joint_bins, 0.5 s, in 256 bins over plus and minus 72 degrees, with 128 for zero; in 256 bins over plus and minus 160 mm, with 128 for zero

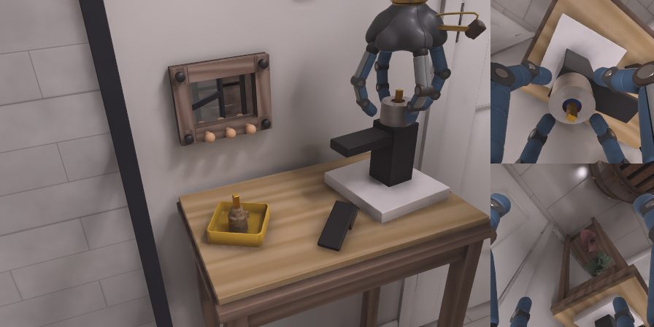R joints 52 45 -106 115 43 -97 -23, 496 -89 168, 0 0 -100, 0 100 0, 195, tips 0 -110 179, 109 0 179, 0 109 179, -109 0 179. L joints -56 57 97 100 -56 -89 -66, 640 223 200, 1 0 -100, -94 35 -1, 81, tips 0 50 179, 50 0 179, 0 -50 179, -50 0 179. Torso joints 541. Base. Camera 112 815 485, 79 -39 -46, -48 -88 -7

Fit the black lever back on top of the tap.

128 128 128 128 128 128 128 255 128 128 128 128 128 128 128 128 128 128 128 128 128 129 126 131 127 125 126 109 128 128 128 128 128 128 128 128 128 128 128 128 128 128 128 128
